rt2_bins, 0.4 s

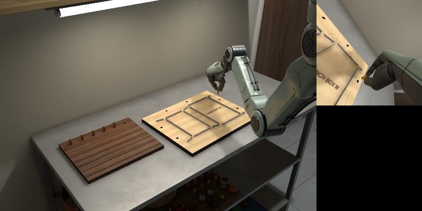R 681 -252 87, 3 -34 -94, 100 8 0, 0, tips 19 44 148, 22 68 150, 8 54 75, -14 51 67. Camera -299 771 798, 71 -49 -50, -57 -82 -1

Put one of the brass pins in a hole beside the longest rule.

0 127 121 117 128 128 128 255 128 128 128 128 128 128 128 128 128 128 128 128
